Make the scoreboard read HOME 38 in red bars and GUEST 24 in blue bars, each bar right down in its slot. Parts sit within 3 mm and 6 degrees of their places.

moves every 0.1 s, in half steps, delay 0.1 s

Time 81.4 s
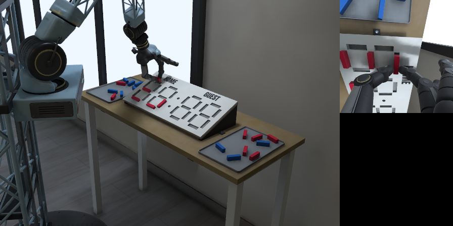C525 R481676727533592522567461563010t500481676i530611667m500515678r470613667e453516647

hold
hold
R500504503499500499500
R501508504
R501510504
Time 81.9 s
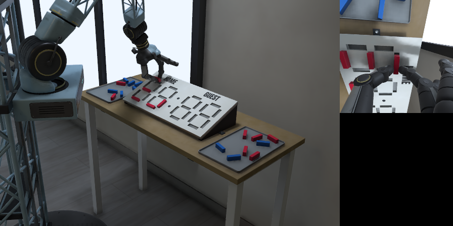C525 R481676727534592522566460563010t500481676i530611667m500515678r470613667e453516648

R503508503
R501504501
R500504503504500501500
R503506500509498506500
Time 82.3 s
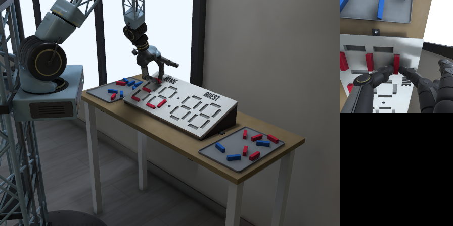C525 R482678728534592522566460563010t500481676i530611667m500515678r470613667e454517649

R506508497510494510500
R506506497509494508500
R501502499504498504500
hold
